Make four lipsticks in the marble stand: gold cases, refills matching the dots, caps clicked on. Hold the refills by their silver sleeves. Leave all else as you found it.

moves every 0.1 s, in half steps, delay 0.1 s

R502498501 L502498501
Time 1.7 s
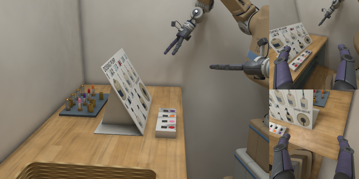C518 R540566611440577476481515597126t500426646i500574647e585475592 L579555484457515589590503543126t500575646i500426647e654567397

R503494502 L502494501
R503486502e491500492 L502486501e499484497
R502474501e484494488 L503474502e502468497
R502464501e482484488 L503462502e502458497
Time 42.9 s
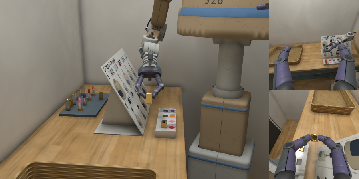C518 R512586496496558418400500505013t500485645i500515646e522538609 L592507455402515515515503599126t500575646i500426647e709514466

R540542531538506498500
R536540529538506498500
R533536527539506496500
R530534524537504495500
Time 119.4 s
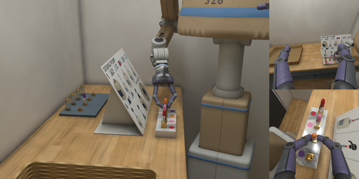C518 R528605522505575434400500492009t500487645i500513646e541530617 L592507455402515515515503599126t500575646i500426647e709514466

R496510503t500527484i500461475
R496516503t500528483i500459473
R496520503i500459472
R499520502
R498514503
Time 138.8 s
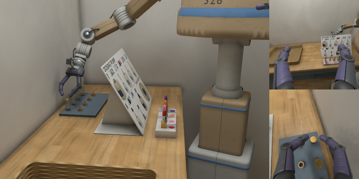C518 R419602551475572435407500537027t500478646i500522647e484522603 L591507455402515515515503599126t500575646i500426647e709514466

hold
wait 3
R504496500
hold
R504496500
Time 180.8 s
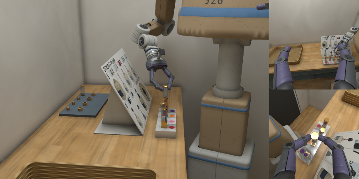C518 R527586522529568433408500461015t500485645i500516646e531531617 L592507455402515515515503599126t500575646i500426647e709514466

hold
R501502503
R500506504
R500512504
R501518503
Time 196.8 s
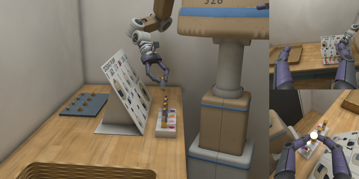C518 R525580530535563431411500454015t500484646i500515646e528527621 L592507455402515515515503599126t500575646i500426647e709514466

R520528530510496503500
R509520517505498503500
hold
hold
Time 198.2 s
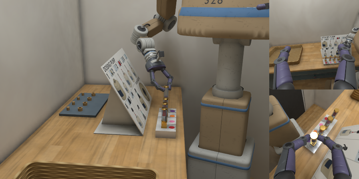C518 R529591536535568436412500452015t500484646i500515646e534526621 L592507455402515515515503599126t500575646i500426647e709514466

R501526503
R501524503
R499522502
R499518502
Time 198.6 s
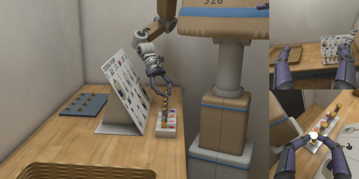C518 R529597536535568435412500452015t500484646i500515646e535528619 L592507455402515515515503599126t500575646i500426647e709514466

R499512502
hold
R500500500
hold
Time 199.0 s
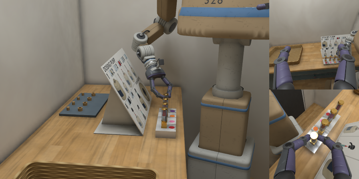C518 R529599536535568436412500452015t500484646i500515646e535529618 L592507455402515515515503599126t500575646i500426647e709514466

hold
R499498502t500512495i500484493
Rt500504498i500494498
Rt500499500i500501500
R500496500t500497500i500503500
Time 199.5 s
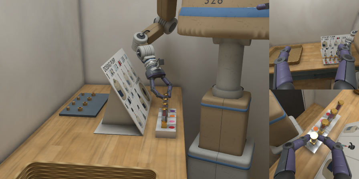C518 R529599536535568436412500452016t500483646i500516646e535529618 L592507455402515515515503599126t500575646i500426647e709514466

R500490500t500495500i500504500
R500484500
R502478501t500498500i500503500
R502474501
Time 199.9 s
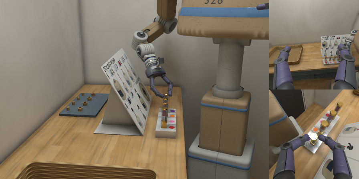C518 R529597536535568436412500452025t500478646i500519647e535529619 L592507455402515515515503599126t500575646i500426647e709514466

R502476501i500502500
R500482500
hold
R499494502
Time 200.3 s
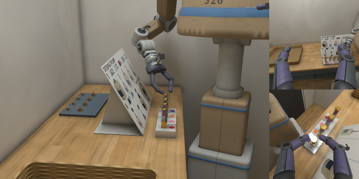C518 R529593536535568436412500452026t500478646i500521647e535527620 L592507455402515515515503599126t500575646i500426647e709514466

hold
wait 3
R499500502
R498500503
hold
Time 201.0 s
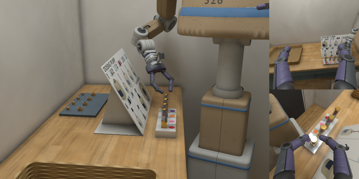C518 R529593536535568436412500452027t500478646i500521647e534527621 L592507455402515515515503599126t500575646i500426647e709514466

hold
R499498502
hold
R499496502t500505500i500495500
R501494503
R501494503i500495500
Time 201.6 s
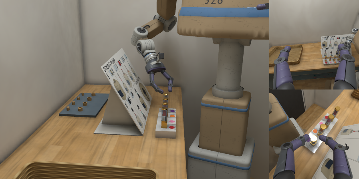C518 R529592536535568436412500452023t500480646i500520647e534527621 L592507455402515515515503599126t500575646i500426647e709514466

Rt500505500i500495500
Ri500495500
Rt500504500i500495500
Rt500504500i500495500
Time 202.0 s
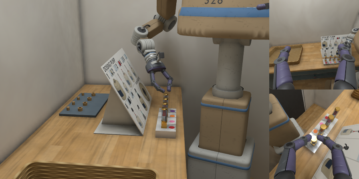C518 R529592536535568436412500452011t500486646i500514647e534526621 L592507455402515515515503599126t500575646i500426647e709514466

R499500502t500505498i500493497
R499504502t500502500i500497500
R499508502t500507497i500489495
R502510501t500498501i500502501e505510491
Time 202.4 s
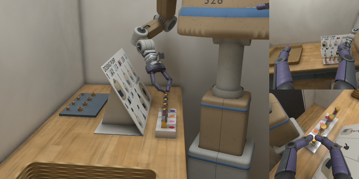C518 R529593536535568436412500452002t500490645i500508646e534527621 L592507455402515515515503599126t500575646i500426647e709514466

R502510501t500506498i500490496
R499514502t500498501i500504502
R498518503t500502499i500499500
R498518503503500499500t500509496i500491496
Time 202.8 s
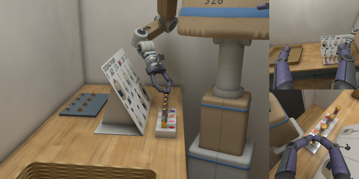C518 R529594536535567435412499452000t500490645i500504643e535528620 L592507455402515515515503599126t500575646i500426647e709514466

Rt500515493i500483492
R498516503t500519491i500478489
Rt500519490i500478488
hold
R498512503t500515492i500483491
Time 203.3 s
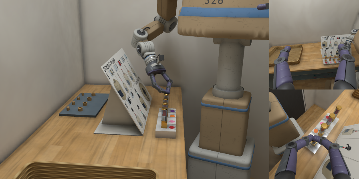C518 R529594536536567435413500452000t500491645i500502642e535528620 L592507455402515515515503599126t500575646i500426647e708514466

R496508503t500500498i500501500
R497502501t500484501i500521505
R497494501t500478501i500529505
R499484502t500478502i500531505
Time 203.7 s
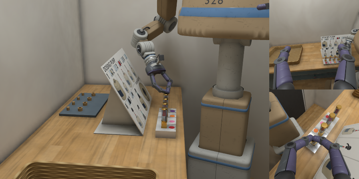C518 R529594536536568436412500452000t500489644i500503641e534528620 L592507455402515515515503599126t500575646i500426647e708514465

R497474501t500489501i500528504
R491456495497496498500i500510501
R481434489491494495500i500501500
R469420482490494494500i500496500
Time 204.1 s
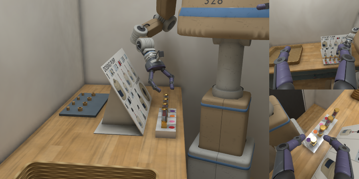C518 R528589536536568436413500451050t500468646i500535647e533526622 L592507455402515515515503599126t500575646i500426647e709514466

R458418477490492494500
R453424474490492494500
R456438476491494495500
R468458480493498496500
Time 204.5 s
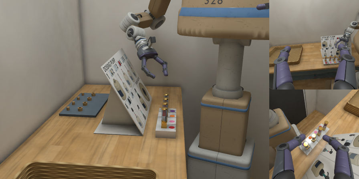C518 R520573531542562434416500446046t500468646i500531647e518523623 L591507455402515515515503599126t500575646i500426647e709514466

R478472486
R488484493498500499500
hold
hold
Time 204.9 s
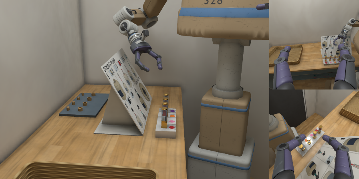C518 R515566528544559433416500445046t500468646i500531647e510522621 L591507455402515515515503599126t500575646i500426647e709514466

hold
hold
hold
hold
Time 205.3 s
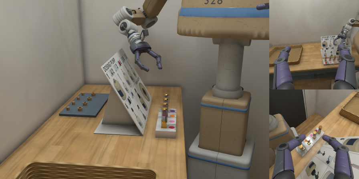C518 R515566528544559432416500445046t500468646i500531647e510522621 L591507455402515515515503599126t500575646i500426647e709514466

hold
hold
hold
hold
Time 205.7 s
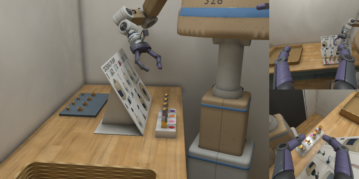C518 R515566528544559432416500445046t500468646i500531647e510522621 L591507455402515515515503599126t500575646i500426647e709514466

done
